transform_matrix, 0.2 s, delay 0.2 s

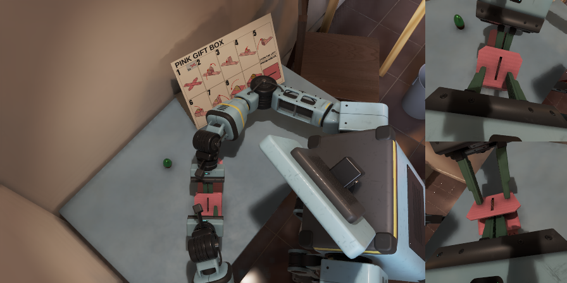R 526 36 83, -12 69 -71, 99 17 -1, 3. L 521 79 101, 12 -70 -71, -99 -16 0, 44. Base. Camera 401 377 1321, 11 -41 -91, -98 -19 -4
right matrix: -0.112 0.986 -0.123 0.526 0.704 0.166 0.690 0.036 0.701 -0.010 -0.713 0.083; gripper: 0.003
left matrix: 0.109 -0.987 0.116 0.521 -0.697 -0.159 -0.699 0.079 0.709 -0.004 -0.706 0.101; gripper: 0.044
base: 0.000 0.000 0.000

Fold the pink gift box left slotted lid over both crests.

right matrix: -0.112 0.986 -0.123 0.528 0.709 0.166 0.685 0.023 0.696 -0.011 -0.718 0.096; gripper: 0.014
left matrix: 0.108 -0.987 0.116 0.521 -0.697 -0.158 -0.699 0.075 0.709 -0.005 -0.705 0.101
